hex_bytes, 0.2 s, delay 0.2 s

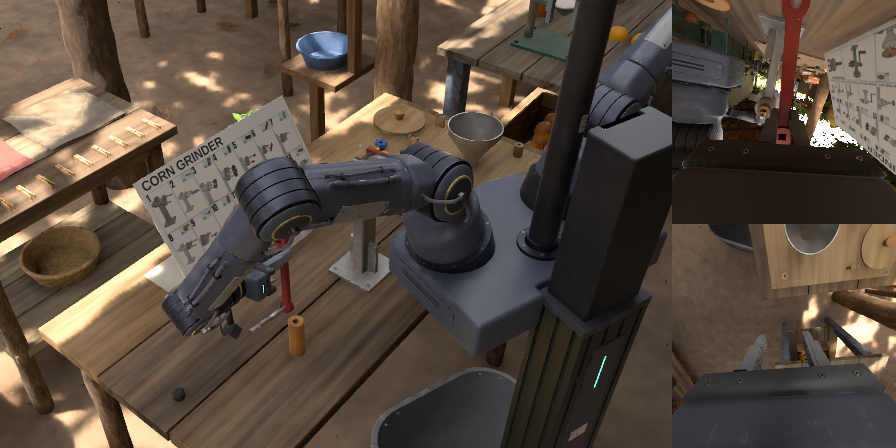R 527 705 1589, 0 100 0, -77 0 64, 52. L -109 882 973, 62 16 77, -79 15 60, 16. Base. Camera 1856, 0 64 77, 100 1 0

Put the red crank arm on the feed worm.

7FC7FC80180080080087E7E07C08F18107A384FFFF800800800
